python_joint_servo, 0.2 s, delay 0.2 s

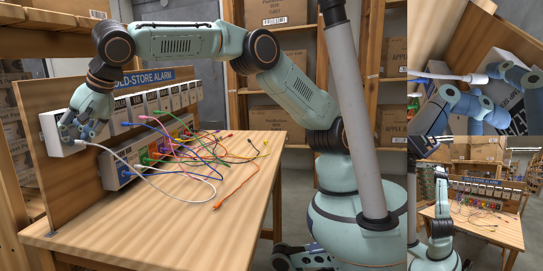R joints -50 30 50 -37 70 55, 549 428 219, 56 -1 -83, 83 0 56, 33, tips 0 28 103, 20 11 147, -20 11 146. Torso joints 81. Base. Camera 43 893 371, 37 -89 -26, -93 -36 -8
arm.servo_j([-0.878, 0.532, 0.879, -0.648, 1.217, 0.952])
arm.gripper.move(0.033)
arm.move_thumb(0.000, 0.028, 0.103)
arm.move_index(0.020, 0.011, 0.147)
arm.move_middle(-0.020, 0.011, 0.146)
torso.move(0.081)
base.move(0.000, 0.000, 0.000)

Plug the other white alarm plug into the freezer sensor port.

arm.servo_j([-0.908, 0.456, 1.047, -0.700, 1.138, 1.027])
arm.move_thumb(0.000, 0.028, 0.102)
arm.move_middle(-0.020, 0.011, 0.147)
